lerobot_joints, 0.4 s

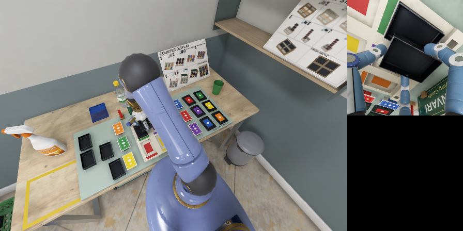R joints -16 37 -9 110 6 36 3, 490 57 75, -2 -4 -100, 100 1 -2, 71, tips 0 -43 146, 38 22 147, -38 22 147. Torso joints 545. Base. Camera 5 117 780, 52 -28 -81, -47 -88 0
{"j1.pos": -15.9, "j2.pos": 36.8, "j3.pos": -9.1, "j4.pos": 109.6, "j5.pos": 6.1, "j6.pos": 35.7, "j7.pos": 3.1, "grip.pos": 50, "thumb_x.pos": 0.0, "thumb_y.pos": -42.9, "thumb_z.pos": 146.4, "index_x.pos": 38.5, "index_y.pos": 21.9, "index_z.pos": 146.7, "middle_x.pos": -37.8, "middle_y.pos": 21.7, "middle_z.pos": 146.5, "t1.pos": 544.9, "forward.pos": 0.0, "left.pos": 0.0, "turn_left.pos": 0.0}

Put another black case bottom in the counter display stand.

{"j1.pos": -10.0, "j2.pos": 36.3, "j3.pos": -9.7, "j4.pos": 114.0, "j5.pos": 5.2, "j6.pos": 32.2, "j7.pos": -2.4, "grip.pos": 40, "thumb_x.pos": 0.0, "thumb_y.pos": -38.6, "thumb_z.pos": 145.8, "index_x.pos": 32.6, "index_y.pos": 19.1, "index_z.pos": 145.7, "middle_x.pos": -32.3, "middle_y.pos": 18.7, "middle_z.pos": 146.5, "t1.pos": 544.9, "forward.pos": 0.0, "left.pos": 0.0, "turn_left.pos": 0.0}
